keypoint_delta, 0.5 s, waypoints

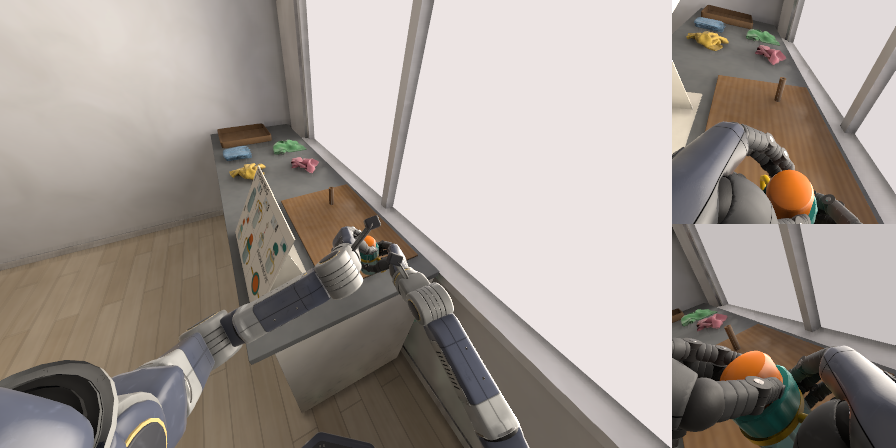R 97 500 440, -66 57 49, 50 -15 85, 52, tips 11 14 124, 20 82 126, 3 82 126, -13 80 122, -27 76 109. L 83 441 435, 64 63 43, 55 1 -83, 38, tips 18 -20 124, 24 -73 125, 8 -74 125, -10 -43 56, -22 -42 51. Base. Head 10 40. Camera 624, 0 65 76, 100 0 0

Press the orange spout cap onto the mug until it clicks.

R499493498508496517492499490t507542487i500475495m501486497r501493499l500500500 L499479498490502512506502488t501460486i497519495m498520493r499501500l500500500 B500500500 E499500
